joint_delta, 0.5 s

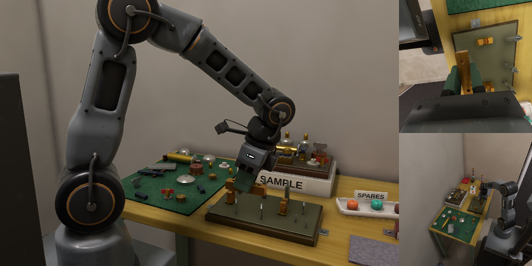R joints 43 9 119 14 66 38, 332 -197 964, -1 30 -95, 100 4 0, 22. Torso joints 450. Base. Camera -324 -426 1261, 86 45 -25, 46 -89 -1

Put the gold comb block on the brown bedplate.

R513520501496478490492 B500500500
